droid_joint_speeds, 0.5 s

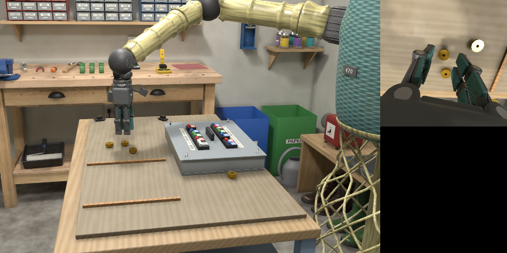R joints 101 45 58 84 -78 -68 -124, 839 -344 82, -1 0 -100, 37 93 0, 44. Torso joints 745. Base. Camera 1054 1020 528, -30 -90 -31, -95 31 2

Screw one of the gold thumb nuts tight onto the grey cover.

[-0.04, 0.00, 0.03, 0.00, -0.04, 0.01, -0.12, 0.61, -0.001, 0.000, 0.000, 0.000]
